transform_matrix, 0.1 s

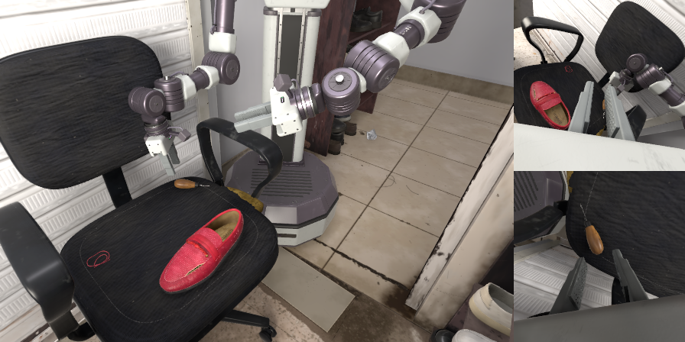R 414 -350 555, -6 15 -99, 100 0 -6, 44. L 573 -139 803, -1 -94 -35, -97 -8 24, 21. Camera 1163 -66 1119, -80 -3 -60, -5 100 2
right matrix: 0.011 0.998 -0.061 0.414 0.989 -0.002 0.150 -0.350 0.149 -0.062 -0.987 0.555; gripper: 0.044
left matrix: 0.255 -0.967 -0.011 0.573 -0.341 -0.080 -0.937 -0.139 0.905 0.243 -0.350 0.803; gripper: 0.021

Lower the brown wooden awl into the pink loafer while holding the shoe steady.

right matrix: -0.026 0.987 -0.162 0.409 0.978 0.058 0.200 -0.344 0.207 -0.153 -0.966 0.523
left matrix: 0.255 -0.967 -0.011 0.574 -0.341 -0.080 -0.937 -0.139 0.905 0.243 -0.350 0.803
